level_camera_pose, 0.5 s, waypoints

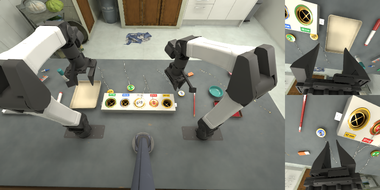R 190 545 368, 0 100 1, -89 0 -46, 23. L -289 486 356, 0 100 0, -100 0 1, 75. Camera 629, 0 86 51, 100 0 0
R548636342500600501411500454023 L428622339500600500400500501075

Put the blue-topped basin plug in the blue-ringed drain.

R559642345500600501415500447023
